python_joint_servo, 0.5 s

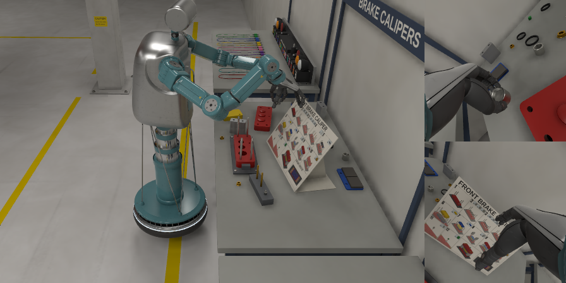R joints 73 47 -23 85 58 -96 4, 584 -387 318, 0 0 -100, 98 18 0, 96, tips 15 -12 123, 21 106 124, 4 106 125. L joints 64 27 -58 76 36 -66 38, 645 174 76, 0 0 -100, -100 9 0, 33, tips 15 -22 124, 24 -70 126, 6 -70 125. Torso joints 298. Base. Camera 255 -1906 1074, 0 85 -53, 100 0 1
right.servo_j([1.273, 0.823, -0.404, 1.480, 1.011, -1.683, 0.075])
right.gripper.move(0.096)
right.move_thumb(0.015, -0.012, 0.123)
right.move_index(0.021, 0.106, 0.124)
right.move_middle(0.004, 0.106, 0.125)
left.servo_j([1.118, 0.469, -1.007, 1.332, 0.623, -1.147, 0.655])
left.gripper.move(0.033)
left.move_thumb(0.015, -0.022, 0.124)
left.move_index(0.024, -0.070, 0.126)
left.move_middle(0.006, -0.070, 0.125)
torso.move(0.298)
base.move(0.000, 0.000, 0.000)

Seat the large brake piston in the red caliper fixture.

left.servo_j([1.188, 0.701, -0.956, 1.653, 1.181, -1.201, 0.025])
left.gripper.move(0.019)
left.move_thumb(0.016, -0.033, 0.122)
left.move_index(0.023, -0.063, 0.124)
left.move_middle(0.006, -0.063, 0.123)
